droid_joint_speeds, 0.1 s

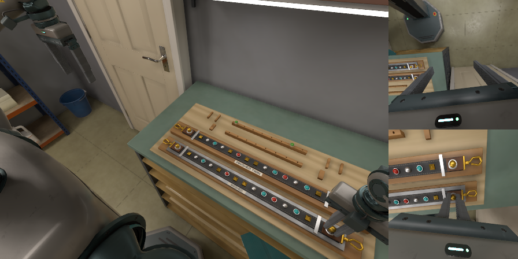R joints 71 88 -80 122 -96 82 54, 418 -505 60, 1 0 -100, -33 -95 0, 16. L joints 120 73 -86 124 -63 111 -123, 402 397 334, 0 0 -100, 0 100 0, 128. Torso joints 713. Base. Camera 118 -285 666, 54 39 -74, 51 -86 -8

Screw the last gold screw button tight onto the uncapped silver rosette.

[0.21, 0.03, -0.22, 0.06, -0.07, -0.05, 2.04, 1.00, 0.00, 0.00, 0.00, 0.00, 0.00, 0.00, 0.00, 0.00, -0.002, 0.000, 0.000, 0.00]
